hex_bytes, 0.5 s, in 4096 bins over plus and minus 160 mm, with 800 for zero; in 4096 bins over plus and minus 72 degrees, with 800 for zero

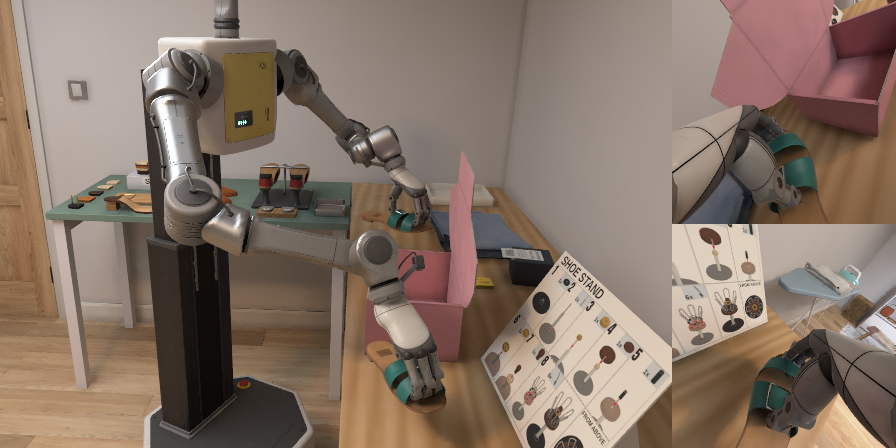R 158 578 857, 13 98 13, 39 7 -92, 62, tips 11 5 134, 25 87 136, 7 78 135, -11 85 132. L 212 515 1547, -3 100 7, -78 -7 62, 61, tips 11 -5 134, 25 -86 135, 7 -78 135, -11 -88 131. Base. Camera 693, 1 33 95, 100 -2 0

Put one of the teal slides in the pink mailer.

7FD8058028008008008C980080080080080080080880F804800800800D3D5386B78157DDA348F27F38007F3800800800800800800800800800800800800
